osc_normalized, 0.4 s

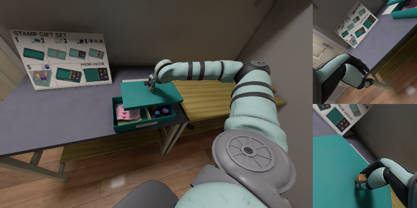R 540 -350 132, 7 -2 -100, 94 -33 7, 20, tips 12 26 106, 19 58 109, 1 58 110. L 457 312 169, -1 1 -100, -94 34 1, 20, tips 13 -23 105, 18 -56 106, 3 -56 105. Base. Head -37 38. Camera 171 -52 513, 49 -48 -73, -59 -80 13

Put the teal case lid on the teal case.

[-0.261, 0.429, 0.007, -0.017, -0.044, 0.020, 0.87, 0.000, 0.000, 0.000, 0.000, 0.000, 0.000, 0.000, 0.000, 0.000, 0.000, 0.002, -0.001, 0.000, 0.000, 0.000, 0.50, 0.000, 0.000, 0.000, 0.000, 0.000, 0.000, 0.000, 0.000, 0.000, 0.000, 0.000, 0.000, 0.000, 0.000]
